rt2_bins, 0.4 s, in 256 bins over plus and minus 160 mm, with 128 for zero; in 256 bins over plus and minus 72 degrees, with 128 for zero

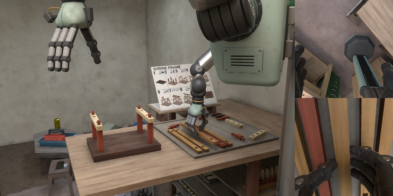R 334 -409 53, 1 0 -100, 63 78 1, 19, tips 0 -19 144, 23 17 146, 0 17 146, -23 17 146. L 429 315 485, 0 0 -100, 0 -100 0, 126, tips 0 76 145, 23 -74 147, 0 -74 147, -23 -74 147. Base. Camera -62 863 559, 46 -86 -24, -89 -46 -3

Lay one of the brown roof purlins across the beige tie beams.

0 142 134 190 128 128 143 247 128 128 128 128 128 128 128 128 128 128 128 128 128 128 128 128 128 128 0 128 128 128 128 128 128 128 128 128 128 128 128 128 128 128
